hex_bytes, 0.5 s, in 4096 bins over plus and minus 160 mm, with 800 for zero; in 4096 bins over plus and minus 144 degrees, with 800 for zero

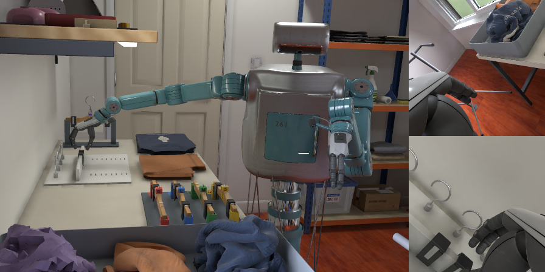R -509 468 1868, -14 99 -4, -97 -15 -21, 34, tips 15 22 124, 23 71 125, 6 71 125. L 397 385 1265, 0 100 0, 17 0 98, 96, tips 15 12 123, 21 -106 124, 4 -106 125. Base. Camera 548, 1 21 98, 100 -4 0

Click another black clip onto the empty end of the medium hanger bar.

7F97CF8F47FB7FA800A46800800800800800800800800800800800800800800800000800800800800800800800800800800800800
